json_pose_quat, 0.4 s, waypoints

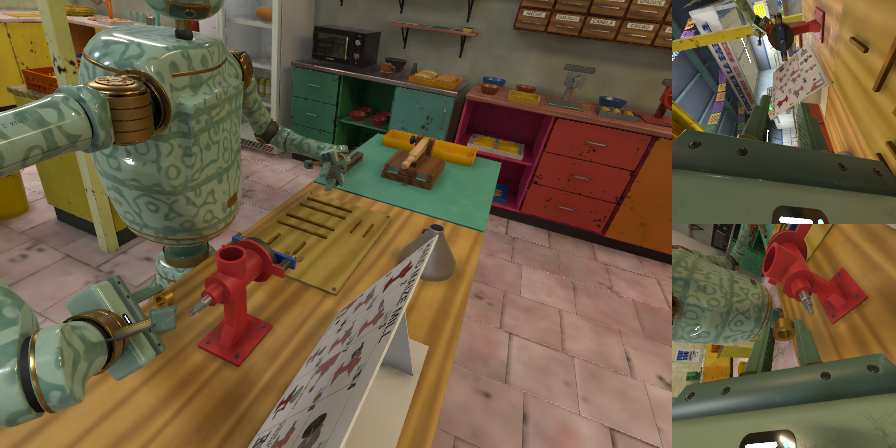R 242 -473 209, -4 92 -40, 65 -28 -70, 27. L 368 158 152, 1 -100 0, 39 0 -92, 34. Base. Camera 531 -853 622, -10 85 -51, 98 18 10
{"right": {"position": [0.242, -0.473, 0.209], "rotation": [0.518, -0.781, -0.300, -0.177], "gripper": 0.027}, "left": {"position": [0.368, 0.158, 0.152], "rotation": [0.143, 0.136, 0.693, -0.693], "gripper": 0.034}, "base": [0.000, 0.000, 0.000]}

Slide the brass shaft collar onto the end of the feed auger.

{"right": {"position": [0.255, -0.480, 0.148], "rotation": [0.600, -0.750, -0.232, -0.152], "gripper": 0.000}, "left": {"position": [0.369, 0.158, 0.152]}}
